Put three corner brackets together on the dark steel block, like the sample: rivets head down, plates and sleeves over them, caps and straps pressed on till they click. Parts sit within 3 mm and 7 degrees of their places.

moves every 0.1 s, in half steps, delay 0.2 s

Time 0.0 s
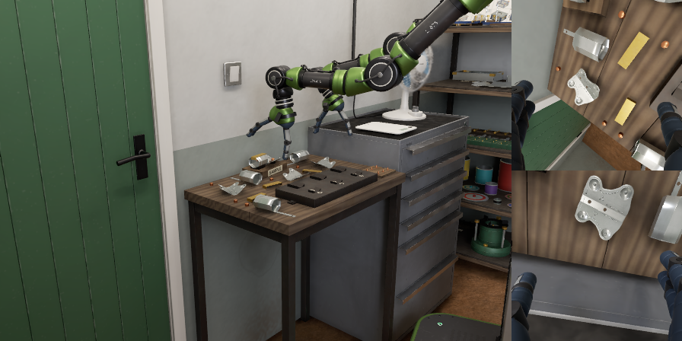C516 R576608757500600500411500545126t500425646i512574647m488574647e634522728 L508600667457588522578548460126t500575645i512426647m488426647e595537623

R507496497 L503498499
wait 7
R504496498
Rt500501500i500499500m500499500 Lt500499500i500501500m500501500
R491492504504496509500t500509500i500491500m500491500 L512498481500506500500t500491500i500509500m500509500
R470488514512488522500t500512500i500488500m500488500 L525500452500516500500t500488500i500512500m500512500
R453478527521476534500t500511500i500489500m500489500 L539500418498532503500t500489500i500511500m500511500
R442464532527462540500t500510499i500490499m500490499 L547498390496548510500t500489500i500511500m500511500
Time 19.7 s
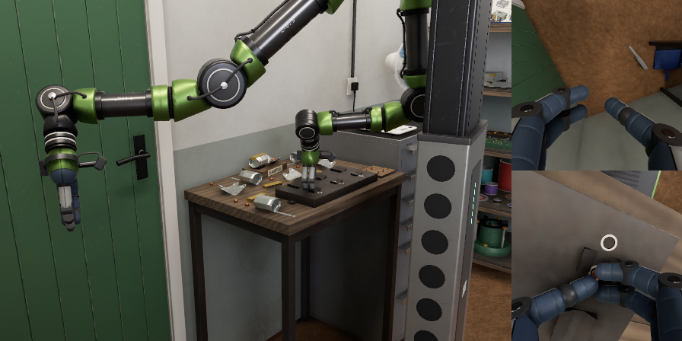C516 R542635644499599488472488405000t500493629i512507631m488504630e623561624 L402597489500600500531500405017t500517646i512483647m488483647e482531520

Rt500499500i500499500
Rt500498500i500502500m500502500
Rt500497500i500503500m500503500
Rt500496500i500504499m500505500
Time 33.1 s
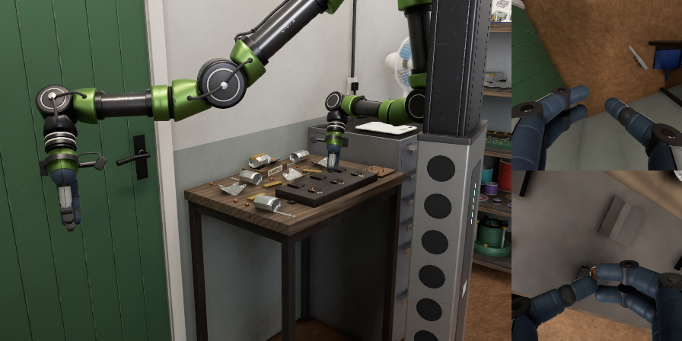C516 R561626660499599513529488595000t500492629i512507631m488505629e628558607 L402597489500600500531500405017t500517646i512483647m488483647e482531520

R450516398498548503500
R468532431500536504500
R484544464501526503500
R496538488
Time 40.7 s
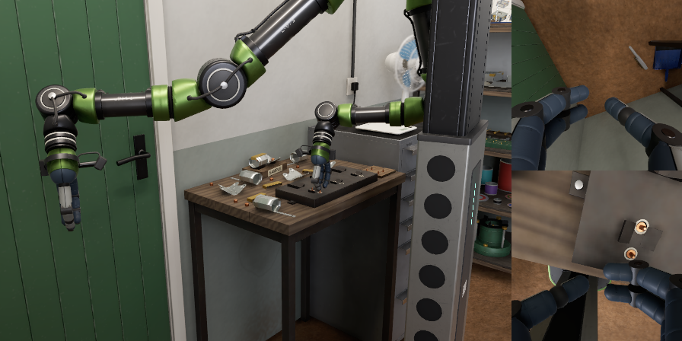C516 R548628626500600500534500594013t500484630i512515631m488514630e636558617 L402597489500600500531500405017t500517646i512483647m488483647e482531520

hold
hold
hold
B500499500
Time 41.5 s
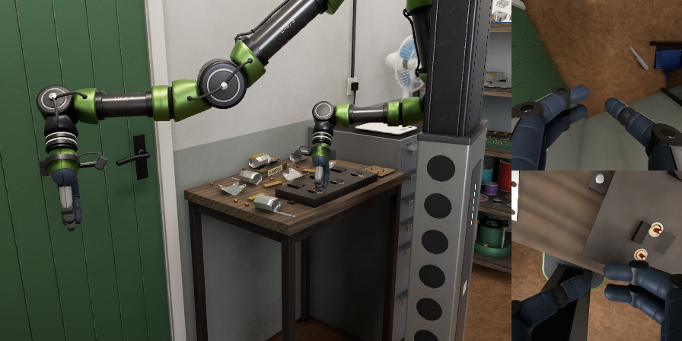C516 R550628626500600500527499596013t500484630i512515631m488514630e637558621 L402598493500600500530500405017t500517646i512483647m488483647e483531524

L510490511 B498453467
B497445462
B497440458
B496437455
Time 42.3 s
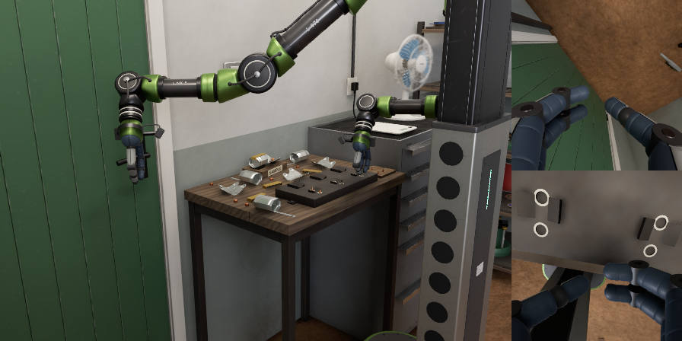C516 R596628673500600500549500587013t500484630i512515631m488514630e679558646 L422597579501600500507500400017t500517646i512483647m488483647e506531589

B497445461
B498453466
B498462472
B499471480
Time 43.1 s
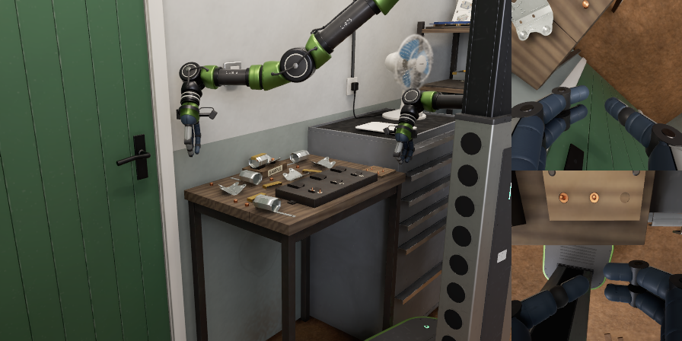C516 R634628698499600500563501578013t500484630i512515631m488514630e711558658 L447596634500600499490499400017t500517646i512483647m488483647e531531630

hold
hold
hold
hold
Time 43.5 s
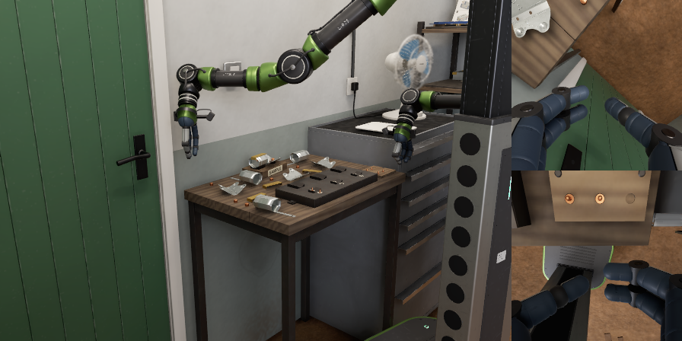C516 R632628697500600500562500578013t500484630i512515631m488514630e710558658 L445597632501600500490500400017t500517646i512483647m488483647e530531629

hold
hold
hold
hold
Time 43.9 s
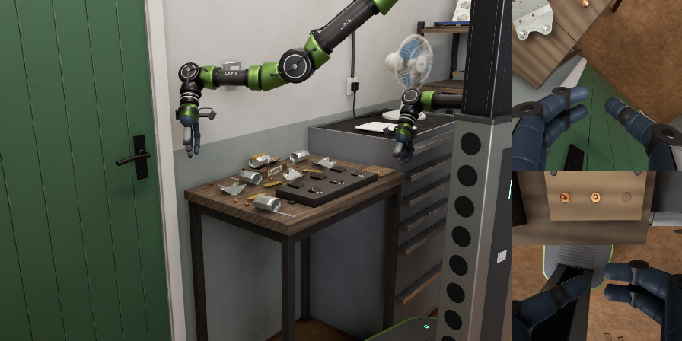C516 R633628698500600500563500578013t500484630i512515631m488514630e711558658 L446597633500600500490500400017t500517646i512483647m488483647e531531630

hold
hold
R482502522
R459504543
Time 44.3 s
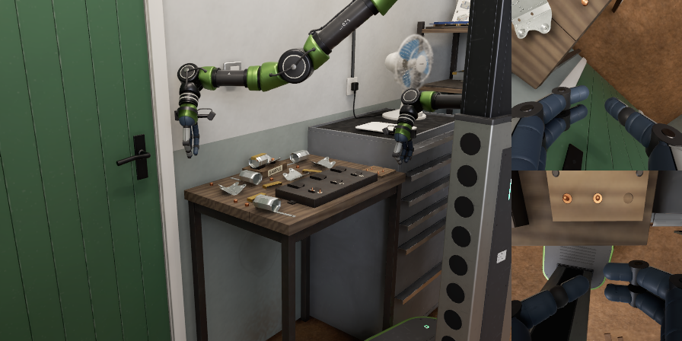C516 R633628698500600500562500578013t500484630i512515631m488514630e711558658 L446597633500600500490500400017t500517646i512483647m488483647e531531629

R433508567
R421510578
R420510580
R429512573
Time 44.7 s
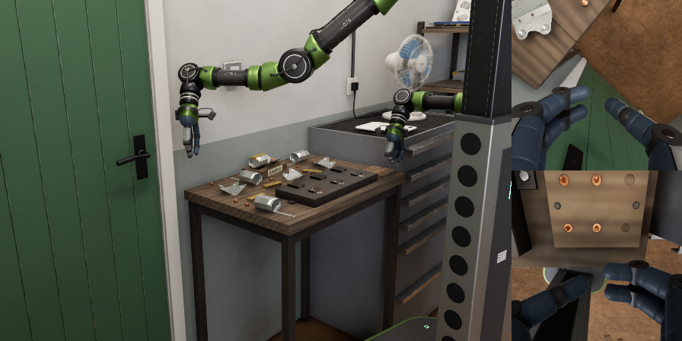C516 R623630707500600500563500578013t500484630i512515631m488514630e700561666 L446597633500600500490500400017t500517646i512483647m488483647e531531629

R449520556
R468526537
R484522518
hold
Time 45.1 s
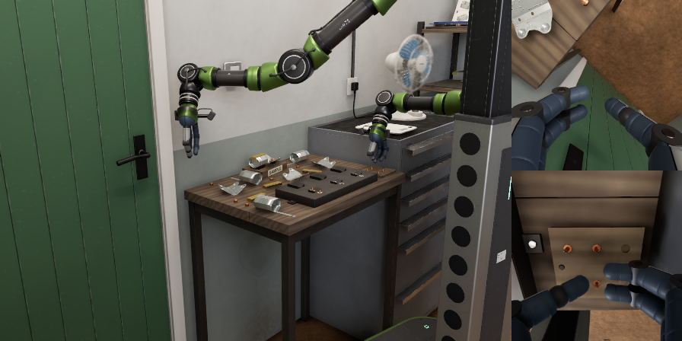C516 R613633718500600500562500578013t500484630i512515631m488514630e689562676 L445597633500600500490500400017t500517646i512483647m488483647e531531629

hold
hold
hold
R503510499
R503522499
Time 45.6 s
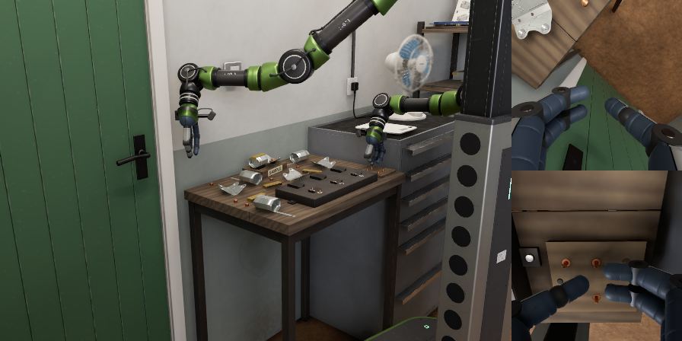C516 R612635719500600500562500578013t500484630i512515631m488514630e687562677 L446597633500600500490500400017t500517646i512483647m488483647e531531629

R501528498
R501526498
R501518498
R503512499
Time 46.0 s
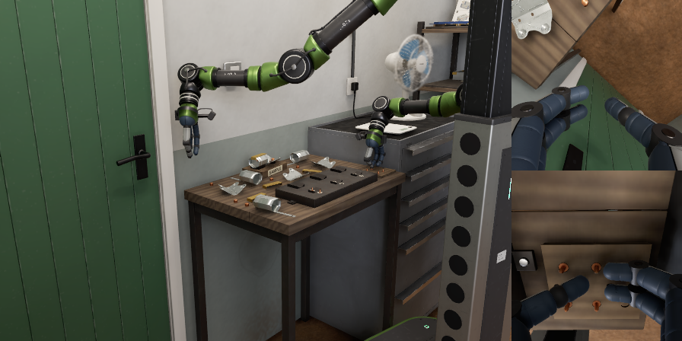C516 R611639719500600500562500578013t500484630i512515631m488514630e686562678 L446597633500600500490500400017t500517646i512483647m488483647e531531629

R502506501
hold
hold
hold
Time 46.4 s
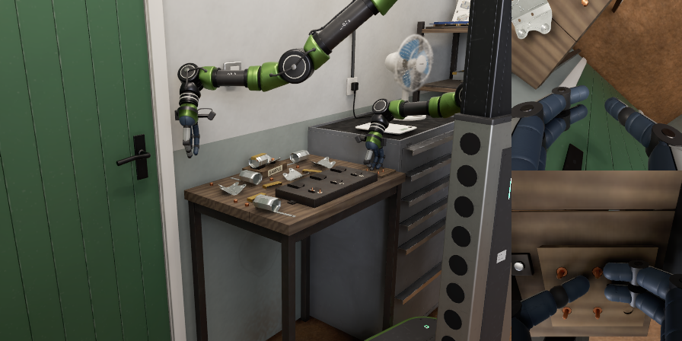C516 R611640718500600500562500578013t500485629i512515631m488514630e686562678 L446597633500600500490500400017t500517646i512483647m488483647e531531629

R503500502
R503498502
R503496502
R503498502
R503500502
R504502500
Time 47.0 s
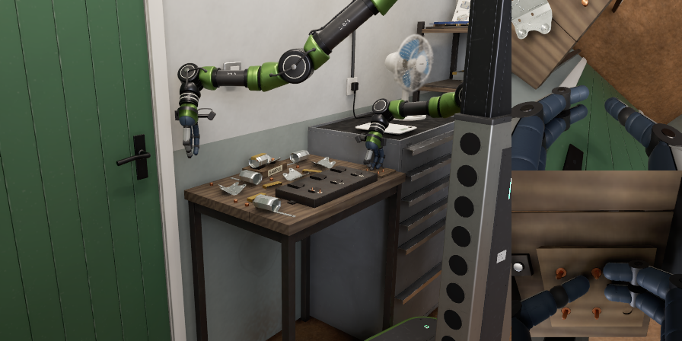C516 R611640719500600500562500578013t500484629i512515631m488514630e686562678 L446597633500600500490500400017t500517646i512483647m488483647e531531629

R503502499
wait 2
Rt500505500i500495500m500495500
R503502499
Ri500495500
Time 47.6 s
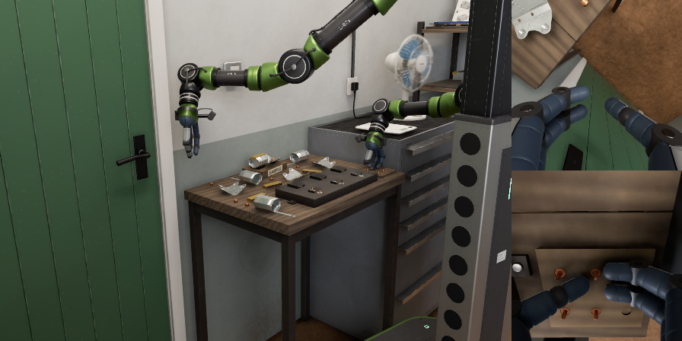C516 R611640719500600500562500578013t500485629i512515631m488514630e686562678 L446597633500600500490500400017t500517646i512483647m488483647e531531629

Rt500504501i500495500m500495500
R503502499t500504501i500495500m500495500
Rt500504501i500495500
Rt500500499i500500499m500501500
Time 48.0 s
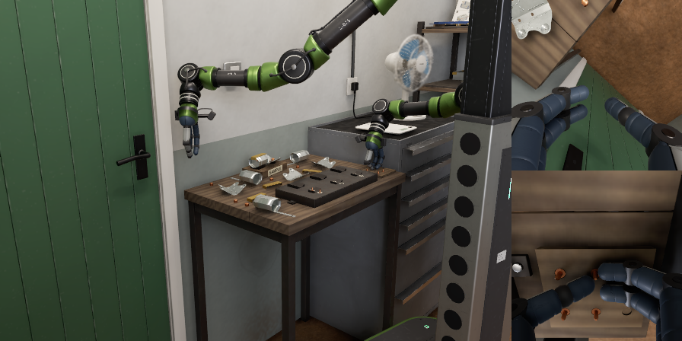C516 R611640719500600500562500578001t500491629i512509631m488508630e686562678 L446597633500600500490500400017t500517646i512483647m488483647e531531629

Rt500501498i500499498m500500499
hold
Rt500502500i500497499m500498500
hold
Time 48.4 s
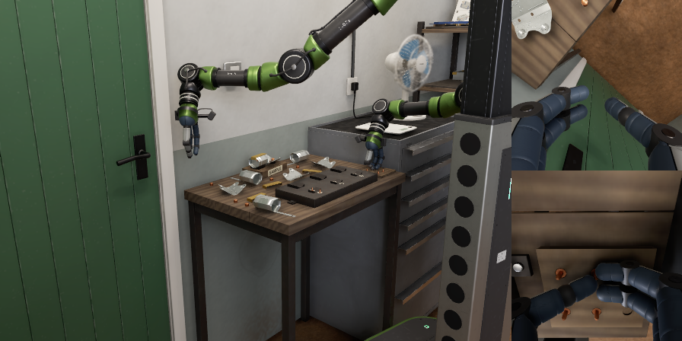C516 R611640719500600500562500578000t500492628i512508630m488507630e686562678 L446597633500600500490500400017t500517646i512483647m488483647e531531629

Rm500499500
hold
hold
R504500500
R504498500
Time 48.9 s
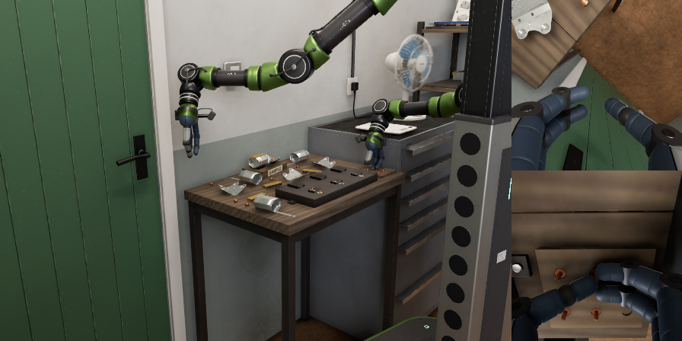C516 R611640719500600500562500578000t500492629i512508631m488505630e686562678 L446597633500600500490500400017t500517646i512483647m488483647e531531629

R503496499
R503494499
R503494499
R503494499
hold
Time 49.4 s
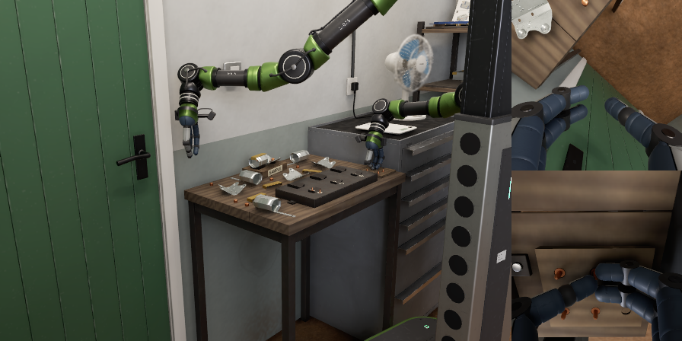C516 R612640719500600500563500578000t500492629i512508631m488505630e686562678 L446597633500600500490500400017t500517646i512483647m488483647e531531629

R503496499
hold
hold
hold
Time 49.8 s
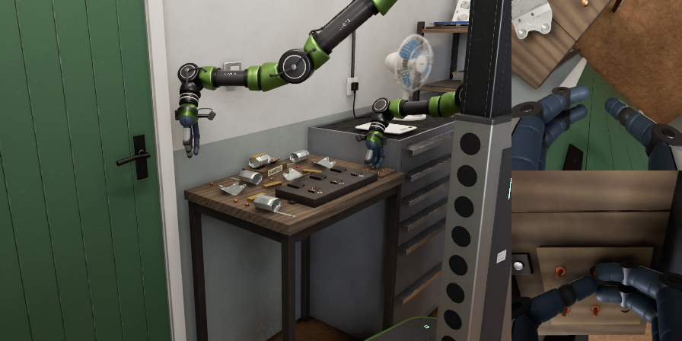C516 R612639719500600500563500578000t500492629i512508631m488505630e686562678 L446597633500600500490500400017t500517646i512483647m488483647e531531629

R503492499
R503484499
R503466499
R499454494501500498500
R483450475500498496500
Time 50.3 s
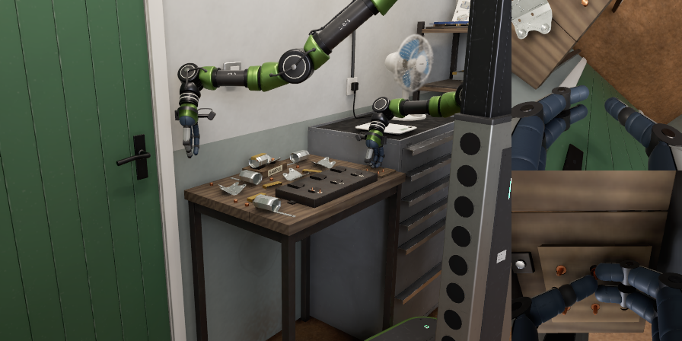C516 R612638719500600500562500578000t500492629i512508631m488505630e687562677 L446597633500600500490500400017t500517646i512483647m488483647e531531629

R463458449501494494500
R444470423501492491500
R431482406501492491500
R426492400501492491500
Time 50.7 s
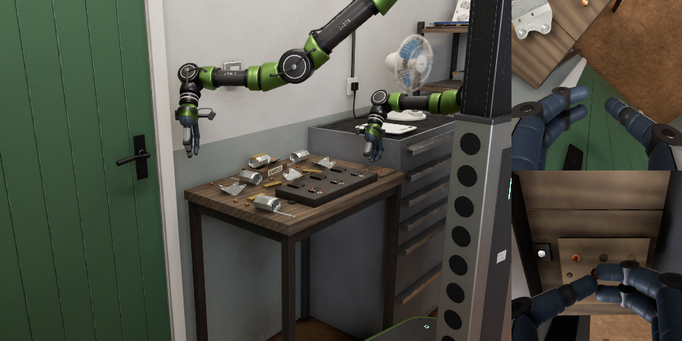C516 R608630714503600501561498579000t500492629i512508631m488505630e686562677 L446597633500600500490500400017t500517646i512483647m488483647e531531629

R427498401501492491500
R435502411501492491500
R444504423500494493500
R461516445500494496500
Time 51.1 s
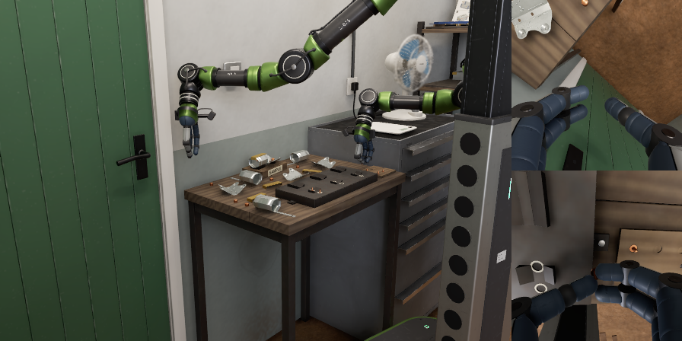C516 R595629697509600502557493582000t500492629i512508631m488505630e679562679 L446597633500600500490500400017t500517646i512483647m488483647e531531629

R478528467
R491524485
hold
hold
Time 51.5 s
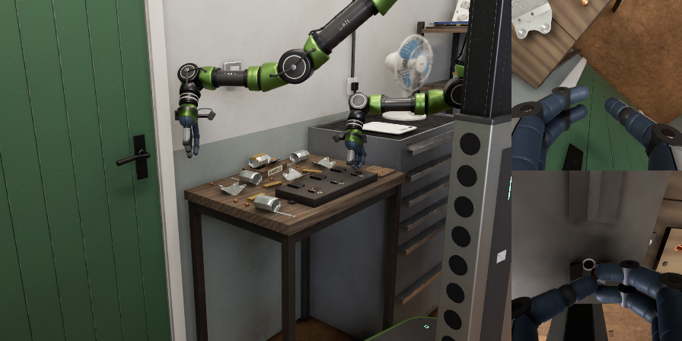C516 R588632688512599503554491584000t500492629i512508631m488505630e674561679 L445597633500600500490500400017t500517646i512483647m488483647e531531629

R503500499
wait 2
R504502498498500499500
R504504498
R504508498
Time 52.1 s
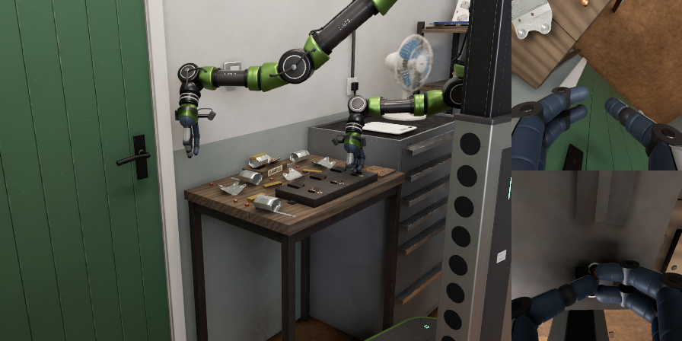C516 R588633688512599503554491584000t500492629i512508631m488505630e674561679 L446597633500600500490500400017t500517646i512483647m488483647e531531629

R503508499
R501506498
hold
hold
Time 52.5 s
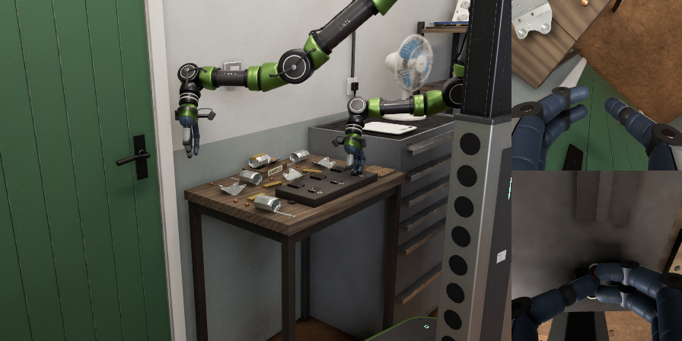C516 R588634688512599502554491584000t500492629i512508631m488505630e673561679 L446597633500600500490500400017t500517646i512483647m488483647e531531629

R503500499
hold
hold
Rt500501500i500498499
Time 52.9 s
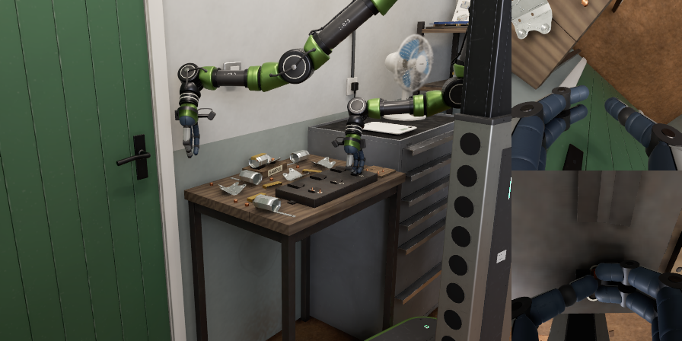C516 R588635688512599502554491584000t500492629i512508631m488505630e673561679 L446597633500600500490500400017t500517646i512483647m488483647e531531629

Rt500500501i500499500
Rt500498500i500502500m500502500
Rt500497500i500503500m500503500
Rt500495500i500504500m500505500
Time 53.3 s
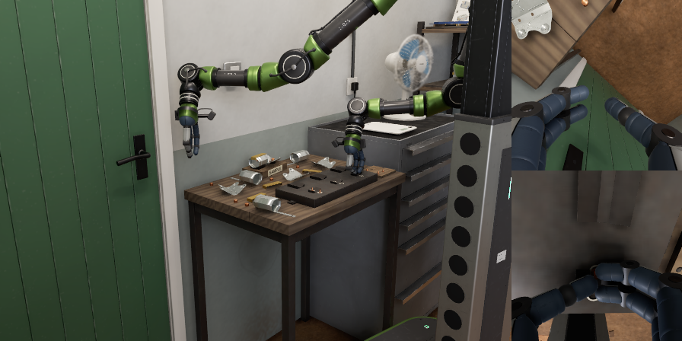C516 R588635687512599502554491584000t500492629i512508631m488505630e673561679 L446597633500600500490500400017t500517646i512483647m488483647e531531629

Rt500492500i500506499m500507500
Rt500491501m500507500
Rt500491502i500503500m500505501
Rt500491503i500501500
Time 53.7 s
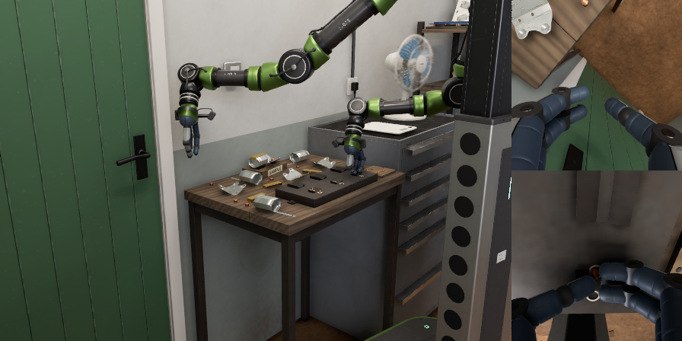C516 R588635688512599502554491584006t500489627i512513631m488511630e673561679 L446597633500600500490500400017t500517646i512483647m488483647e531531629

hold
R501500498t500492504m500502501
R501498498t500492504
R502494497t500492505m500502501
R502490497t500492505
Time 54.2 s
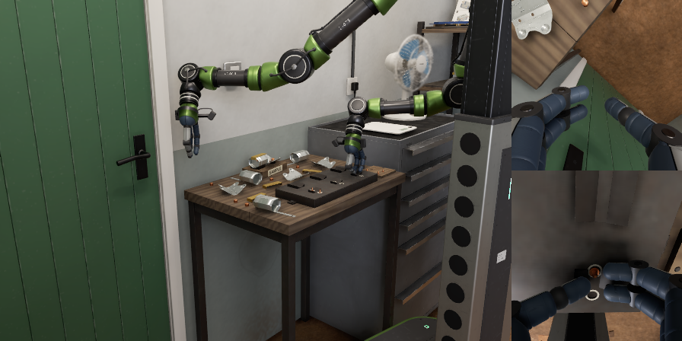C516 R588634688512599502554492584012t500485627i512515631m488514630e673561679 L446597633500600500490500400017t500517646i512483647m488483647e531531629

R502484497m500500501
R501482498m500499500
R501484498
Rt500501500
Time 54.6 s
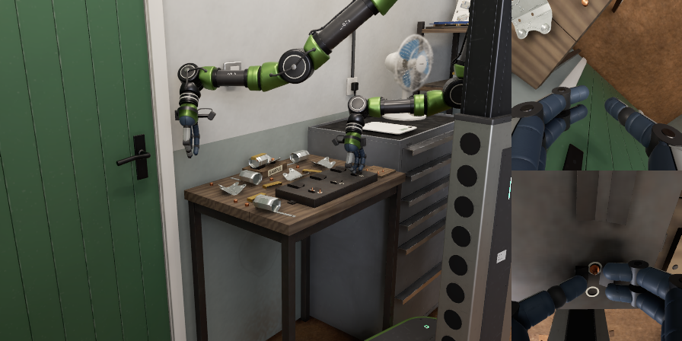C516 R588632688512599502554492584018t500480631i512515631m488515631e674561679 L446597633500600500490500400017t500517646i512483647m488483647e531531629

Rt500505498
Rt500506498
Rt500505498
R503498499
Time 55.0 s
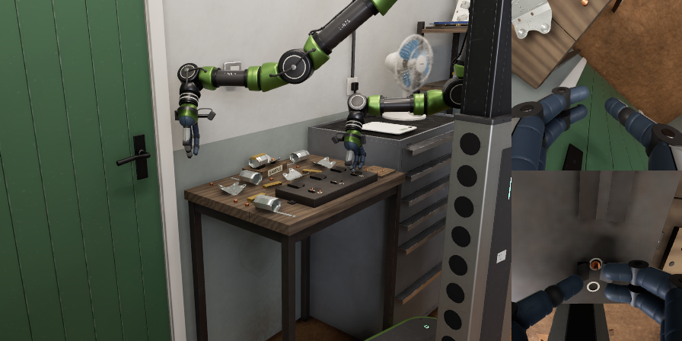C516 R588631687512599502554491584017t500481631i512515631m488514631e674561679 L446597633500600500490500400017t500517646i512483647m488483647e531531629

R503498499500502500500
R501498494501514503500
R500500488500528507500
R498500485501538510500
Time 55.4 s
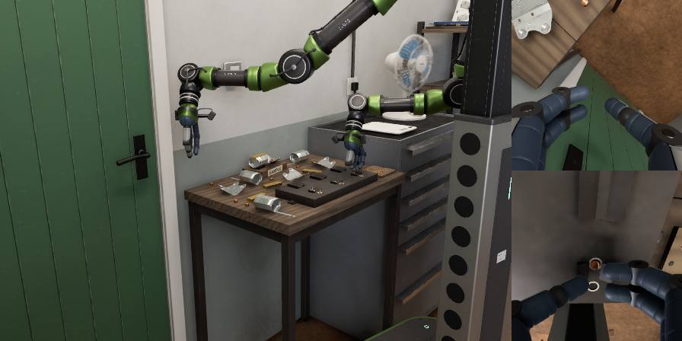C516 R588631687512599502554491583013t500484630i512515631m488514631e674561679 L446597633500600500490500400017t500517646i512483647m488483647e531531629

R499500483500542512500
R497500482502544513500
R497500482503544511500
R497500482503544511500
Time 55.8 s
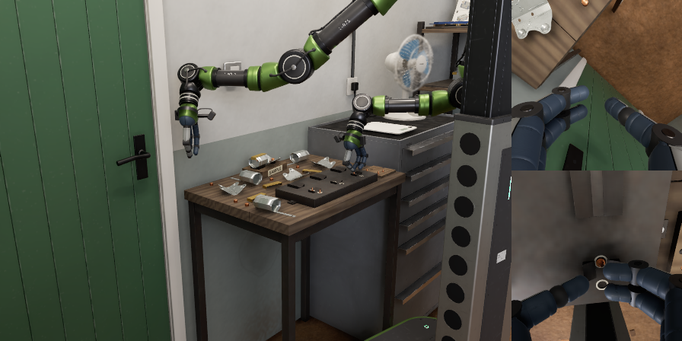C516 R587631685507600500572494570013t500484630i512515631m488514631e680562677 L446597633500600500490500400017t500517646i512483647m488483647e531531629

R497502482501540510500
R500510488500528507500
R501518494
R503520499501506503500
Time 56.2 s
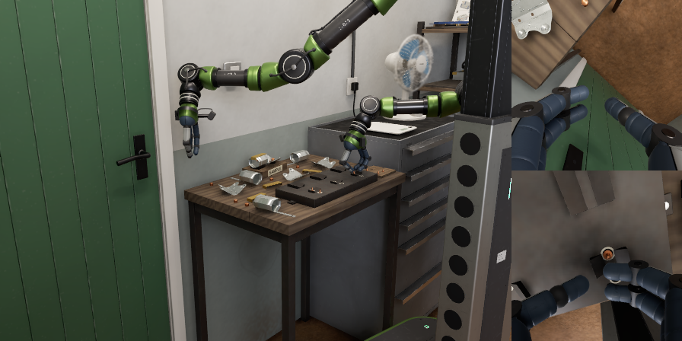C516 R586631682502600500587498549013t500484630i512515631m488514631e686562676 L446597633500600500490500400017t500517646i512483647m488483647e531531629

R503516499
R502510501
R501504503
R499500506
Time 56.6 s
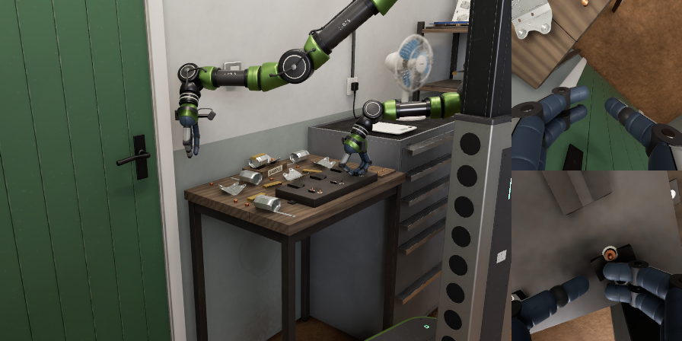C516 R586635682500600500589500546013t500484630i512515631m488514631e686562676 L446597633500600500490500400017t500517646i512483647m488483647e531531629

R499498506
hold
R502496501
R504492498
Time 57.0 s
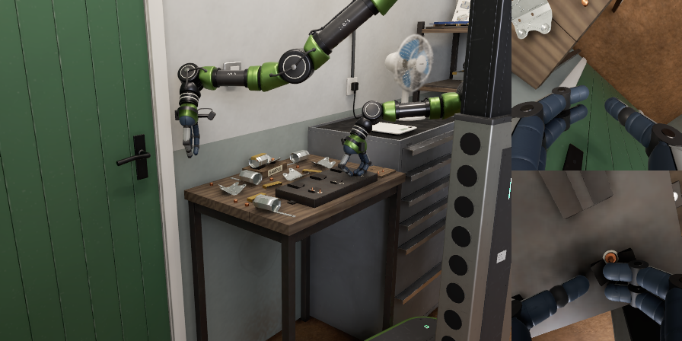C516 R586635683500600500589500546013t500484630i512515630m488514631e685562676 L446597633500600500490500400017t500517646i512483647m488483647e531531629

R505486496
R505480496
R506478501
R511484521
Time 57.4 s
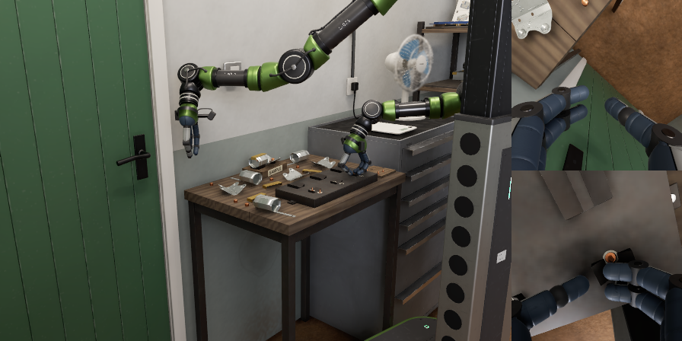C516 R586633682500600500589500546013t500484630i512515630m488514631e686562676 L446597633500600500490500400017t500517646i512483647m488483647e531531629

R514490539
R513496536
hold
hold
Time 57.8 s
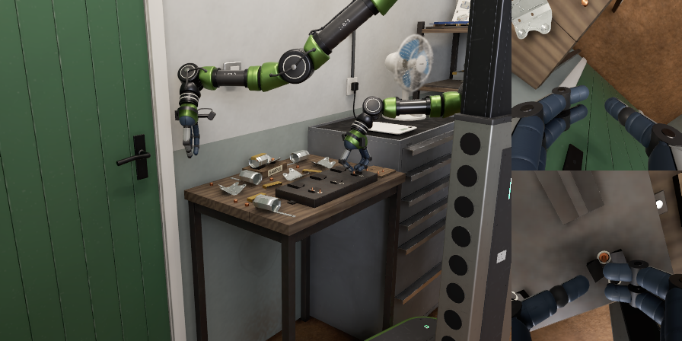C516 R587631686500600500589500546013t500484630i512515630m488514631e687562676 L446597633500600500490500400017t500517646i512483647m488483647e531531629

hold
hold
R521486511500492500500
R544478527500484500500
R575478549500474500500
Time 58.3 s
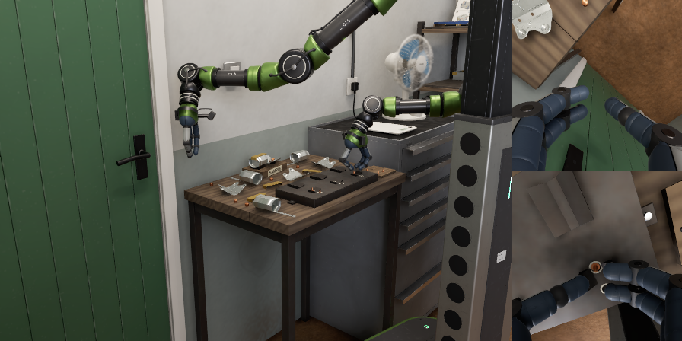C516 R588631688500600500589500546013t500484630i512515630m488514631e687562676 L446597633500600500490500400017t500517646i512483647m488483647e531531629

R599486564500468500500
R615494573500462500500
R618500575498462499500
R609506570498464499500
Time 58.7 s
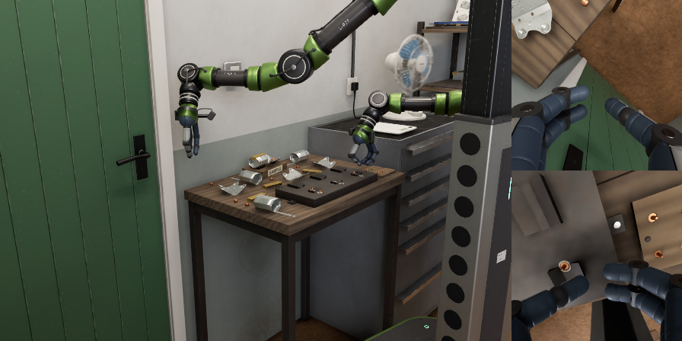C516 R600628696500600500581500559013t500484630i512515630m488514631e695562672 L446597633500600500490500400017t500517646i512483647m488483647e531531629

R592514560500468500500
R565530540501476498500
R536540522501484498500
R515534509
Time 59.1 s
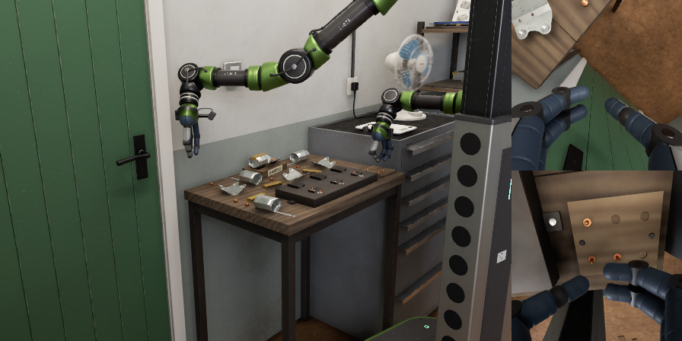C516 R618629708499600500567501574013t500484630i512515630m488514631e698562669 L446597633500600500490500400017t500517646i512483647m488483647e531531629

R508518503501496498500
R504506500
hold
hold
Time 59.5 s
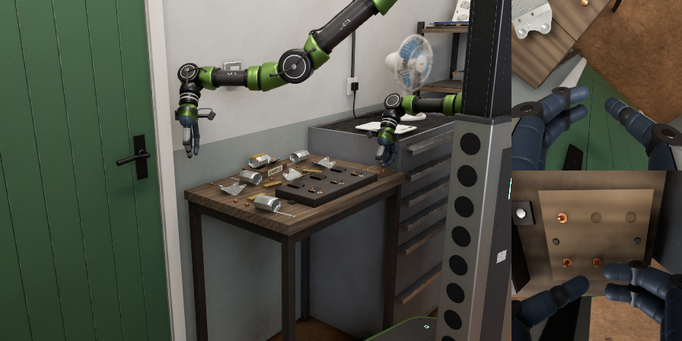C516 R621634710500600500563500578013t500484630i512515630m488514631e697562669 L446597633500600500490500400017t500517646i512483647m488483647e531531629

hold
R501510498499500502500
R500522500
R502528501
R502526501
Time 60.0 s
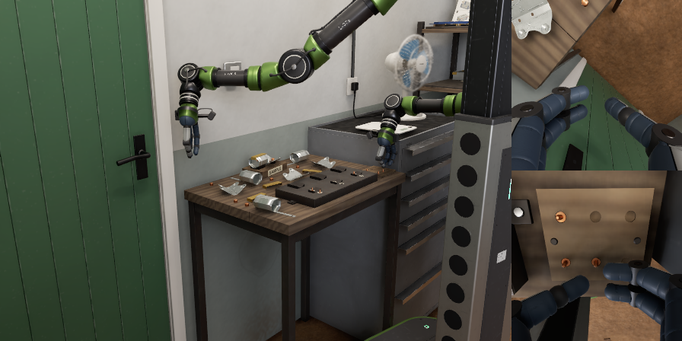C516 R621635710500600500563500578013t500484630i512515630m488514631e696562669 L446597633500600500490500400017t500517646i512483647m488483647e531531629

R503520499
R503514499
R503508499
hold
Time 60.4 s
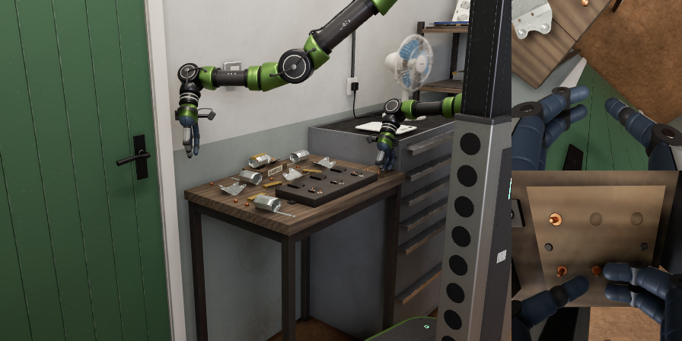C516 R621640710500600499563500578013t500484630i512515630m488514631e695562670 L446597633500600500490500400017t500517646i512483647m488483647e531531629

hold
hold
Rt500504500i500496500m500495499
R504502500503498499500i500495500
Rt500504500i500495500m500495500
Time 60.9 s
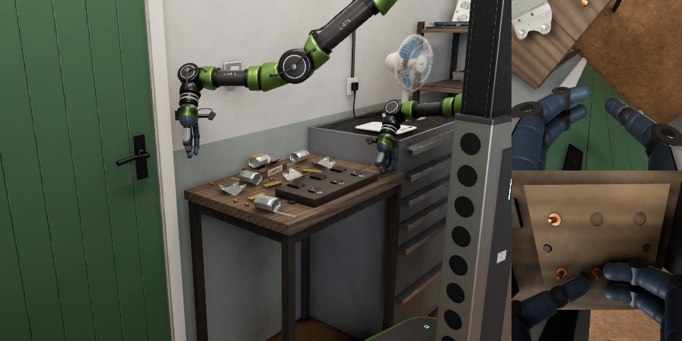C516 R620640710500600499563501578013t500485629i512515630m488514631e695562670 L446597633500600500490500400017t500517646i512483647m488483647e531531629

R504502500t500504501i500495500m500495500
R504502500500500500500t500504501i500495500m500496500
Rt500504501i500495500m500495500
Rt500502501i500499500
